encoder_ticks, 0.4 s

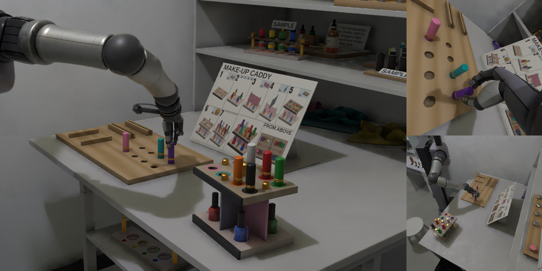R joints 68 92 84 109 -102 -25 5, 427 -347 839, 0 1 -100, 96 28 0, 26, tips 13 21 104, 19 59 105, 6 59 105, -8 34 55. Torso joints 792. Base. Camera -838 -1145 1327, 84 46 -30, 48 -88 2
2816,3099,2999,3285,887,1759,2101,26,13,21,104,19,59,105,6,59,105,-8,34,55,792,0,0,2048

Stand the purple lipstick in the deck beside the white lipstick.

2810,3087,2987,3272,874,1777,2111,15,13,25,104,19,52,105,6,51,105,-8,34,55,792,0,0,2048
